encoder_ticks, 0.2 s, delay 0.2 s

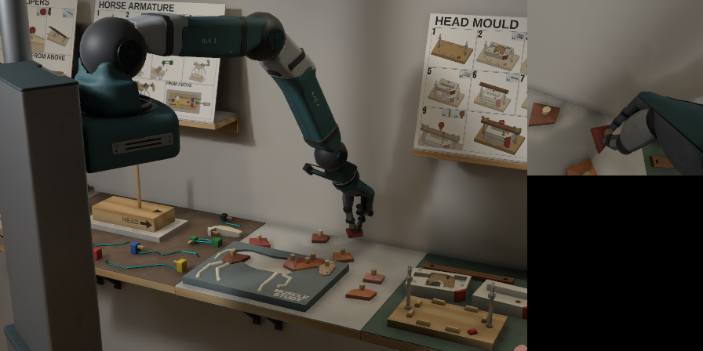R joints -9 86 65 -7 5, 708 118 77, -2 5 -100, 100 9 -2, 2, tips 15 34 125, 16 57 125, 7 44 68. Torso joints 968. Camera -473 -1338 820, 50 80 -31, 84 -54 -2
1949,3027,2785,1967,2101,2,15,34,125,16,57,125,7,44,68,968

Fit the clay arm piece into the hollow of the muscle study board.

1947,2898,3098,1841,2296,0,15,37,124,17,53,124,7,44,69,968
